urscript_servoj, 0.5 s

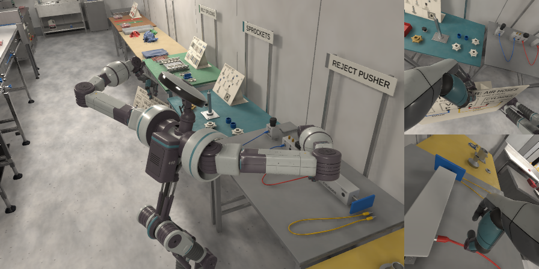R joints 117 59 -108 105 -93 106 -7, 615 -400 87, 6 12 -99, -61 -78 -13, 17, tips 24 32 133, 25 84 136, 9 55 93. L joints 83 119 -58 100 134 -89 6, 321 643 361, -42 -57 -71, -86 1 50, 0, tips 20 -48 152, 31 -63 154, 5 -66 154. Torso joints 487. Base. Camera -732 -1092 1240, 55 66 -51, 74 -67 -6
servoj([2.0497, 1.0364, -1.8839, 1.8411, -1.6203, 1.8477, -0.1170]) # right
rq_move(218) # right
set_thumb([0.024, 0.032, 0.133]) # right
set_index([0.025, 0.084, 0.136]) # right
set_middle([0.009, 0.055, 0.093]) # right
servoj([1.4540, 2.0704, -1.0072, 1.7470, 2.3378, -1.5617, 0.1074]) # left
rq_move(255) # left
set_thumb([0.020, -0.048, 0.152]) # left
set_index([0.031, -0.063, 0.154]) # left
set_middle([0.005, -0.066, 0.154]) # left
set_torso([0.487])
set_base([0.000, 0.000, 0.0000])

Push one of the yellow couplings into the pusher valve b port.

servoj([2.0583, 1.2547, -1.9349, 1.8440, -1.7728, 1.9099, -0.2868]) # right
servoj([1.4495, 2.0674, -1.0057, 1.7472, 2.3336, -1.5636, 0.1105]) # left
set_thumb([0.034, -0.083, 0.135]) # left
set_index([0.029, -0.042, 0.143]) # left
set_middle([0.007, -0.051, 0.147]) # left
set_torso([0.488])
